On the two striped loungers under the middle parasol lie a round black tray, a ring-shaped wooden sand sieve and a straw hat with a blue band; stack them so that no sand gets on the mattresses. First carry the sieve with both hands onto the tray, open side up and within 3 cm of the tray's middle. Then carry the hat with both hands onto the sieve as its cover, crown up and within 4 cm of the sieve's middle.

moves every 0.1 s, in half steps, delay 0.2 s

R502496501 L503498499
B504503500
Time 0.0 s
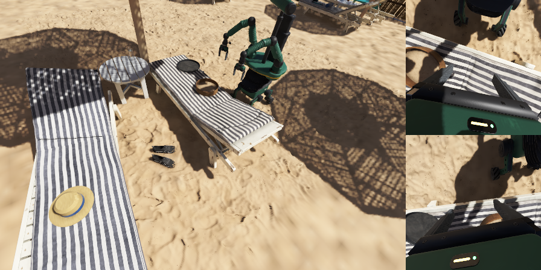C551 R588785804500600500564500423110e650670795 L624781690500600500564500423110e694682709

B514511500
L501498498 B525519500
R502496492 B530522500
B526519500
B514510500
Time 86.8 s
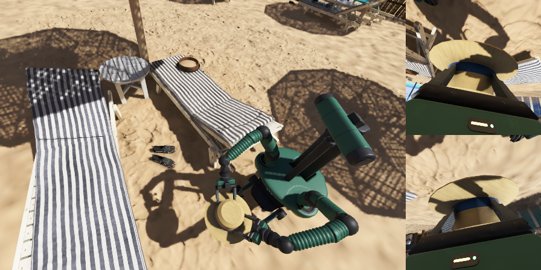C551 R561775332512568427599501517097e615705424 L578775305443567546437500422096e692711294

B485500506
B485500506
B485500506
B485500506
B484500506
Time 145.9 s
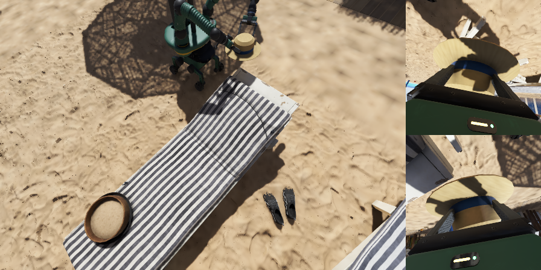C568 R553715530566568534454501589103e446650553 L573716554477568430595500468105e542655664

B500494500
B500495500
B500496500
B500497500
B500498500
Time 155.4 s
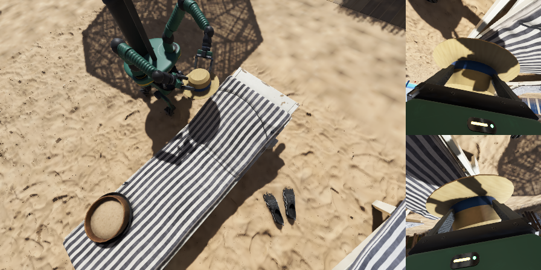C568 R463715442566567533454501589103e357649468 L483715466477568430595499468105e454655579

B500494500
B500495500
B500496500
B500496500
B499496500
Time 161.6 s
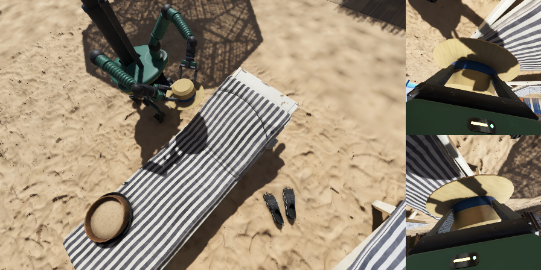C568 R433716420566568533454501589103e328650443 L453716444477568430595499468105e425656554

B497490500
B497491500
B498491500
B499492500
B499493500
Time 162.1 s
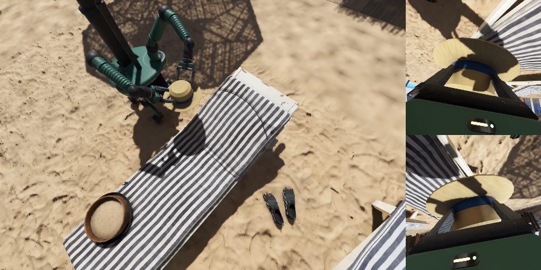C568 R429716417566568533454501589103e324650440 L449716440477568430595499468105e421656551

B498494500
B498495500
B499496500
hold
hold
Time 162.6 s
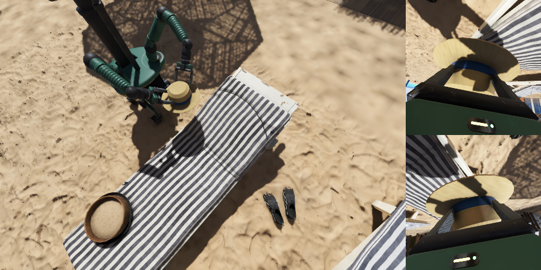C568 R426716415566567533454501589103e321650438 L446716438477568430595499468105e418656549

B500499500
B500497500
B499495500
B498494500
B498493500
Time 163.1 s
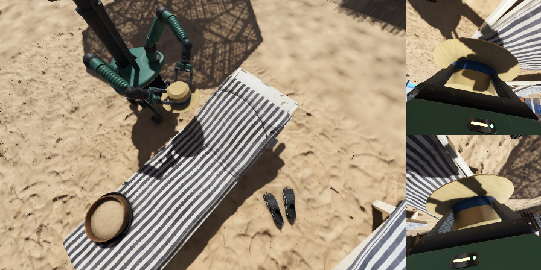C568 R425716414566568533454501589103e320650437 L446716438476568430595500468105e417656548

B498492500
B498491500
B498491500
B498491500
B498490500
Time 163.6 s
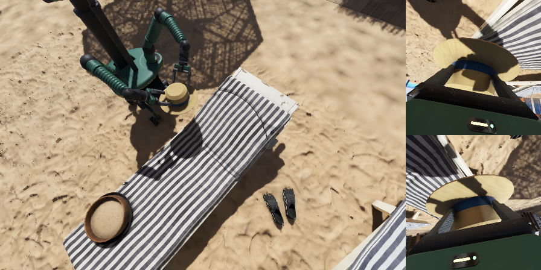C568 R421716411566568533454501589103e316650434 L442716435477568430595500468105e413656546

B498490500
B498491500
B498492500
B498493500
B499494500
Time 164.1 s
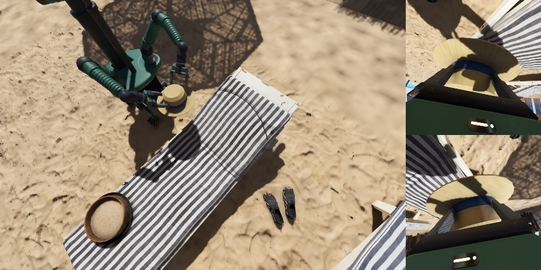C568 R417716408566568533454501589103e312650431 L437716432477568430595500468105e409656543

B499495500
hold
B499499500
hold
B500498500
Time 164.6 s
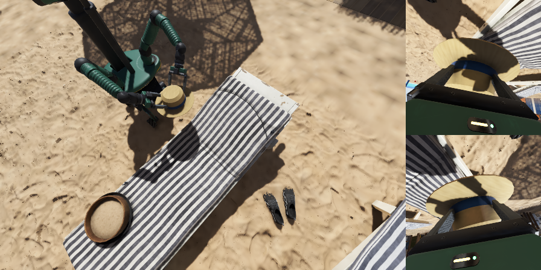C568 R415716407566567533454501589103e310650430 L435716430477568430595499468105e407656541

B500496500
B499495500
B498494500
B498493500
B498492500
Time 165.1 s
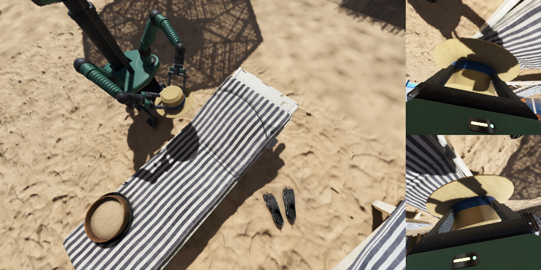C568 R414716406566568533454501589103e309650429 L434716429476568430595500468105e406656540

B498491500
B498491500
B498491500
B498490500
B498490500
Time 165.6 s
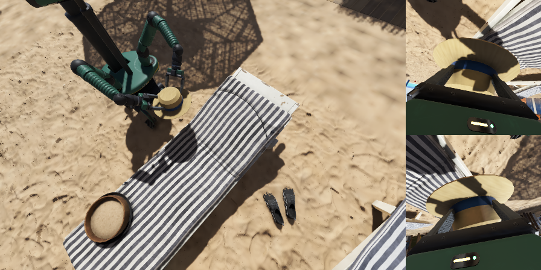C568 R410716403566568533454501589103e305650426 L430716426477568430595500468105e402656537

B498491500
B498492500
B498493500
B499494500
B499496500
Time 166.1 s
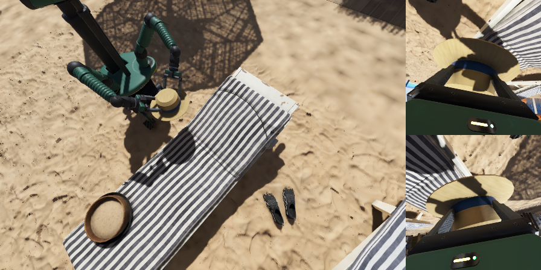C568 R406716400566568533454501589103e301650423 L426716423477568430595500468105e398656534

B499497500
hold
hold
B500498500
B500497500
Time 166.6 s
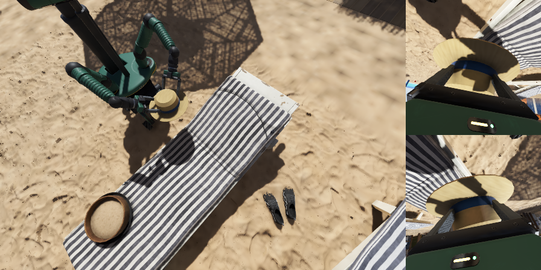C568 R405716399566567533454501589103e299650422 L425716422477568430595499468105e396656533

B499495500
B498494500
B498493500
B498492500
B498491500
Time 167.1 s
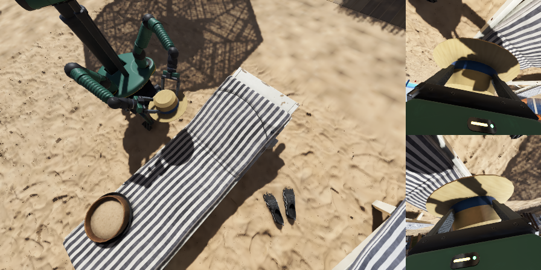C568 R402716397566568533454501589103e297650420 L422716421477568430595500468105e394656531

B498490500
B498490500
B498491500
B498491500
B498491500
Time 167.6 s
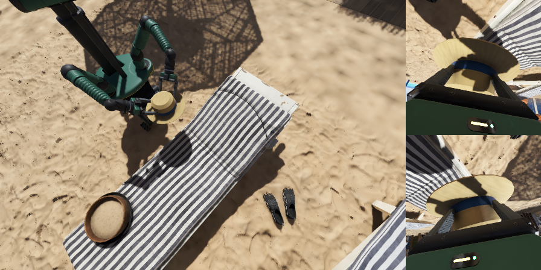C568 R398716394566567533454501589103e293650417 L418716417477568430595500468105e390656528

B498492500
B498493500
B499494500
B499496500
B499497500
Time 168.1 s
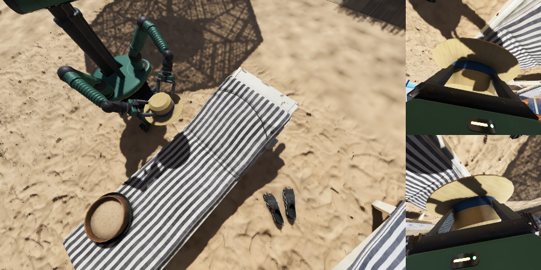C568 R394716391566567533454501589103e289650414 L415716415477568430595499468105e386656526

hold
hold
B500498500
B499496500
B499495500
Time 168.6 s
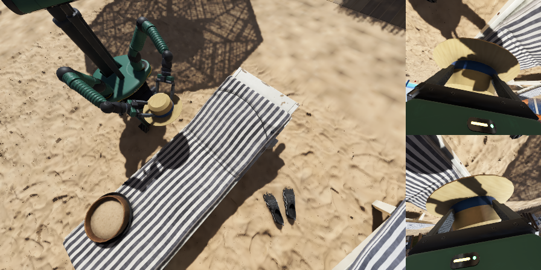C568 R394716391566568533454501589103e288650414 L414716414476568430595500468105e385656525

B499494500
B498493500
B498492500
B498491500
B498490500
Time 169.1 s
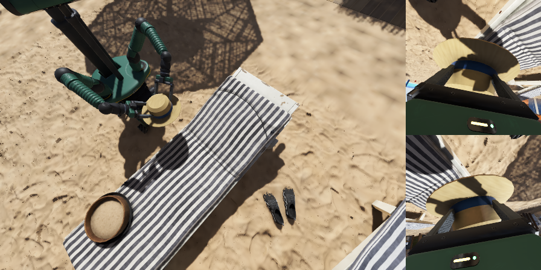C568 R391716388566568533454501589103e286650411 L411716412477568430595500468105e382656523

B498490500
B498491500
B498491500
B498491500
B498492500
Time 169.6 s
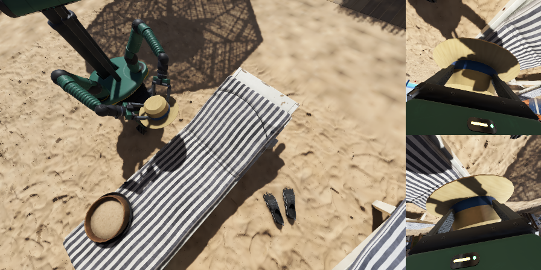C568 R386716385566568533454501589103e281650408 L406716409476568430595500468105e378656519

B498493500
B499494500
B499496500
B499497500
hold
